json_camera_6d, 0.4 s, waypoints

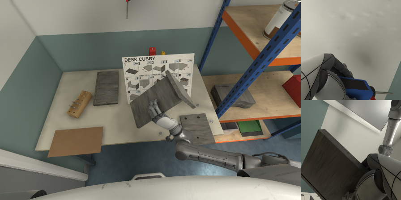R 14 21 692, -35 -81 47, -66 -14 -74, 11, tips 16 34 134, 24 62 136, 5 60 135, -11 58 131. L -82 -457 534, -62 23 75, -13 91 -39, 35, tips 14 -24 133, 23 -75 136, 6 -75 136, -12 -72 131. Base. Head -5 56. Camera 1585, 0 -56 -83
{"right": {"position": [0.014, 0.021, 0.692], "rotation": [-0.668, 0.567, 0.482, -0.656, -0.141, -0.742], "gripper": 0.011, "thumb": [0.016, 0.034, 0.134], "index": [0.024, 0.062, 0.136], "middle": [0.005, 0.060, 0.135], "ring": [-0.011, 0.058, 0.131]}, "left": {"position": [-0.082, -0.457, 0.534], "rotation": [0.771, 0.339, 0.539, -0.126, 0.911, -0.393], "gripper": 0.035, "thumb": [0.014, -0.024, 0.133], "index": [0.023, -0.075, 0.136], "middle": [0.006, -0.075, 0.136], "ring": [-0.012, -0.072, 0.131]}, "base": [0.000, 0.000, 0.000], "head": [-0.089, 0.976]}

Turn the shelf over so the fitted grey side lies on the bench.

{"right": {"position": [0.012, 0.016, 0.679], "rotation": [-0.805, 0.508, 0.305, -0.478, -0.254, -0.841], "gripper": 0.001, "thumb": [0.026, 0.090, 0.096], "index": [0.019, 0.027, 0.115], "middle": [0.005, 0.046, 0.128], "ring": [-0.011, 0.052, 0.129]}, "left": {"position": [-0.082, -0.457, 0.533], "rotation": [0.771, 0.339, 0.539, -0.126, 0.911, -0.392], "gripper": 0.020, "thumb": [0.025, -0.083, 0.101], "index": [0.021, -0.038, 0.120], "middle": [0.006, -0.053, 0.127], "ring": [-0.012, -0.063, 0.128]}, "base": [0.000, 0.000, 0.000], "head": [-0.088, 0.976]}
